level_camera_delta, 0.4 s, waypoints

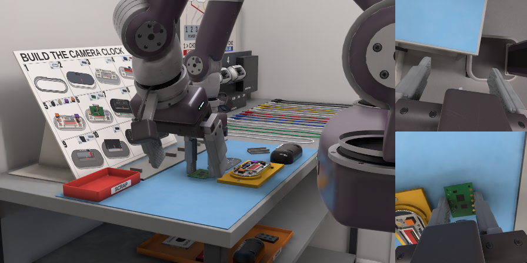R 10 294 1030, 0 100 0, -89 0 45, 41. L -15 190 708, 22 87 45, 89 1 -45, 94. Base. Camera 1089, 0 20 98, 100 0 0

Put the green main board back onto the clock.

R512469500500500500493 L500500500 B500500500
